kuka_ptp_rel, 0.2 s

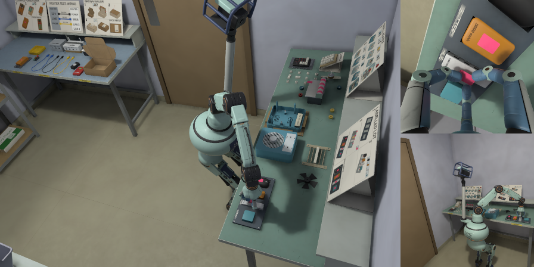R joints 47 38 82 6 55 -60, 356 -429 44, -6 -1 -100, 99 15 -6, 22, tips 0 -19 131, 17 8 132, -17 8 131. Torso joints 196. Base. Camera 849 -1249 1569, -47 53 -71, 85 50 -18

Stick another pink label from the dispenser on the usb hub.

PTP_REL {A1 -0.12, A2 0.89, A3 0.04, A4 0.07, A5 -0.95, A6 0.00}
GRIP(17.8)
